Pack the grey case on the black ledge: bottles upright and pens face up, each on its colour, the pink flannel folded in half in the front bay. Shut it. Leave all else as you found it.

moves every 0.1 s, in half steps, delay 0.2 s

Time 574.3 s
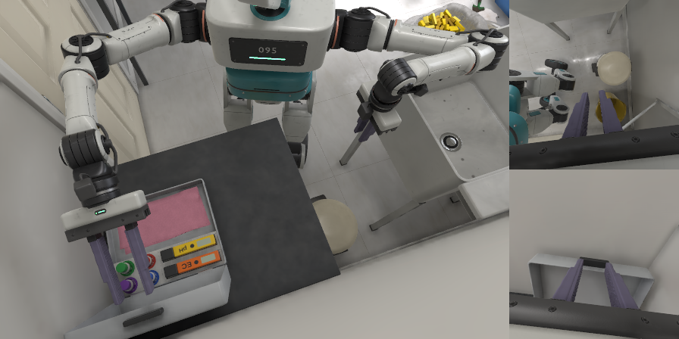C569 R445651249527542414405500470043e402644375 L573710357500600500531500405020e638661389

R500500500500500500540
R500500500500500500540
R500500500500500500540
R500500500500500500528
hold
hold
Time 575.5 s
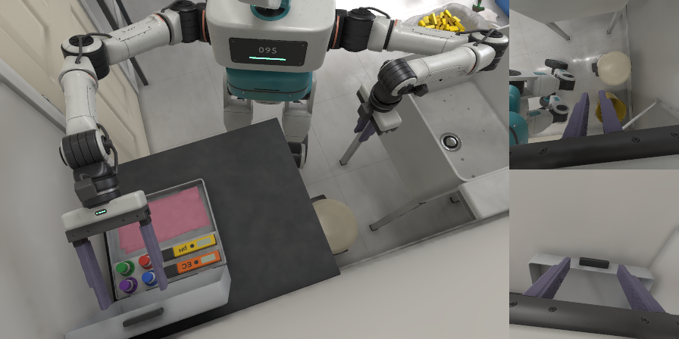C569 R445651248528542414405500470092e404645373 L573710357500600500531500405020e638661389

R513522454
R508512473
hold
hold
hold
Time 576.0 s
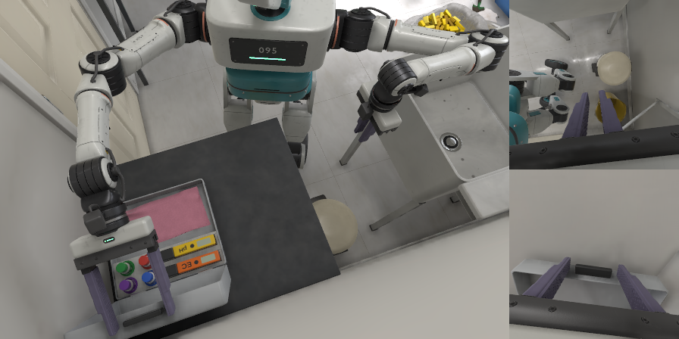C569 R448656238528543414405500469092e412648366 L573710357500600500531500405020e638661389

R500500500500500500468
hold
hold
hold
hold
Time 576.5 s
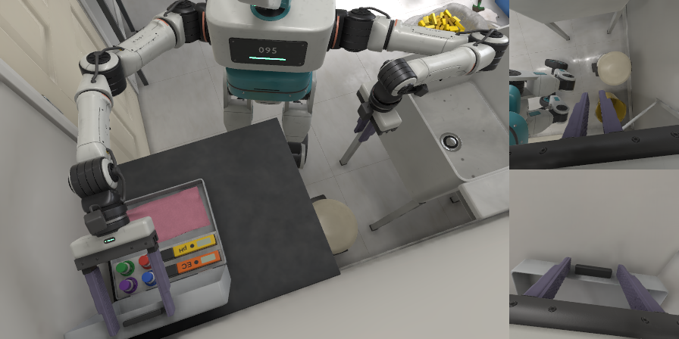C569 R448656238528542414405500470070e412648366 L573710357500600500531500405020e638661389

hold
R497498507
R485492541507500503500
R473486579517500506500
R466490598521502508500
R465498600521500508500e448468560
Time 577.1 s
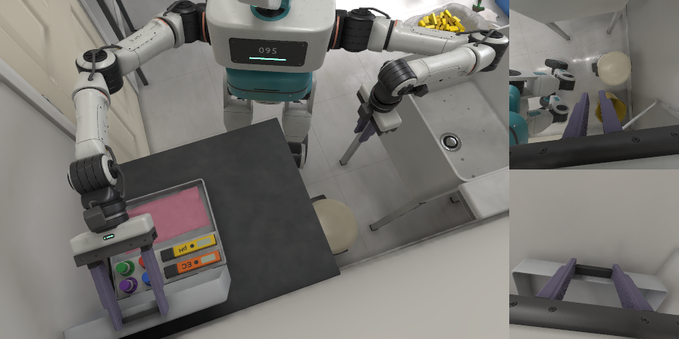C569 R446655244527545415405500470070e406645372 L573710357500600500531500405020e638661389

R468508599521500508500
R468514599522500508500
R468522597522500508500
R469530595522500508500
R470536593522502508500
